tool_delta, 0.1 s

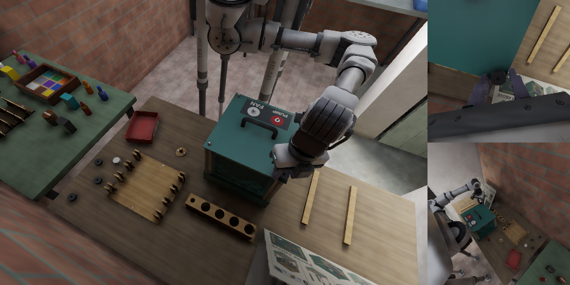R 201 498 228, 0 100 0, 99 0 11, 38. Base. Camera 748, 3 84 54, 100 -3 0

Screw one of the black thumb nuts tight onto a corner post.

R500500497 B500500500
